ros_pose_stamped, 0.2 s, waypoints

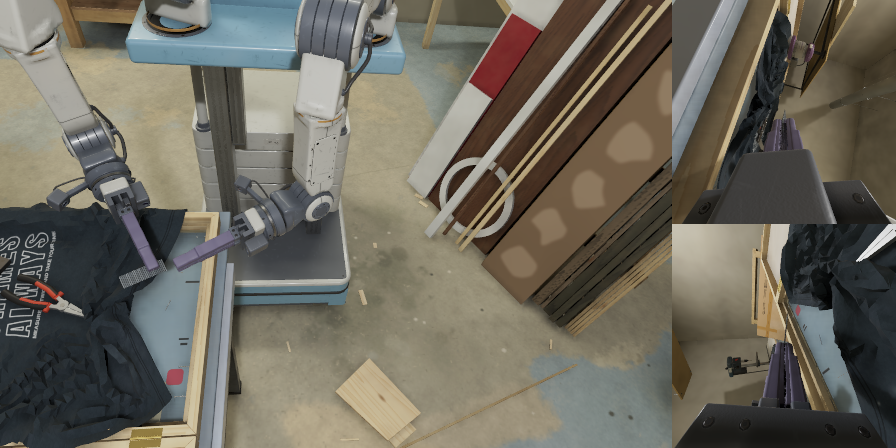R 757 -187 91, 81 47 -34, -29 -17 -94, 0. L 754 -140 89, 50 -86 -9, 34 10 94, 7. Camera 1173 7 702, -63 13 -77, 9 99 10
right_pose: {position: {x: 0.7570, y: -0.1869, z: 0.0907}, orientation: {x: -0.709, y: 0.409, z: -0.286, w: 0.498}}
right_gripper: {position: 0.0001}
left_pose: {position: {x: 0.7539, y: -0.1402, z: 0.0889}, orientation: {x: 0.667, y: 0.313, z: 0.058, w: 0.674}}
left_gripper: {position: 0.0070}

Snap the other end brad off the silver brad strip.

right_pose: {position: {x: 0.7642, y: -0.1773, z: 0.0916}, orientation: {x: -0.710, y: 0.409, z: -0.287, w: 0.497}}
right_gripper: {position: 0.0000}
left_pose: {position: {x: 0.7548, y: -0.1408, z: 0.0877}, orientation: {x: 0.640, y: 0.300, z: 0.060, w: 0.704}}
left_gripper: {position: 0.0085}
